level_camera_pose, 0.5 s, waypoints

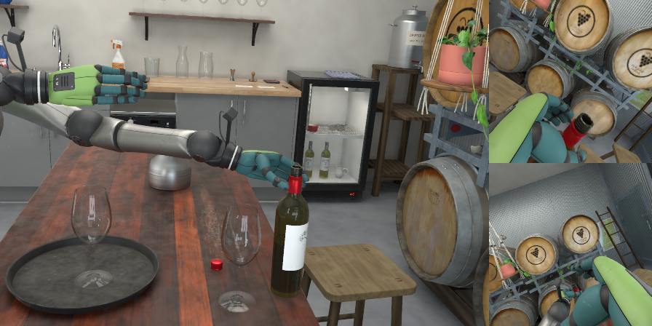R -241 157 981, 58 32 75, 80 -39 -46, 96, tips 15 -12 123, 21 106 124, 4 106 125, -13 107 122, -28 104 102. L 131 353 1038, 68 36 -64, -68 -1 -73, 54, tips 15 -13 124, 21 -82 125, 4 -81 125, -12 -82 121, -28 -84 109. Camera 1425, 2 29 96, 100 -6 0
R440539495558532575580461454096t500500500i500500500m500500500r500500500l500500500 L533588509568536436432499427054t500500500i500500500m500500500r500500500l500500500

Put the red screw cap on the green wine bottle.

L533588509568536436432499427043t500494500i500505500m500505500r500505500l500505500
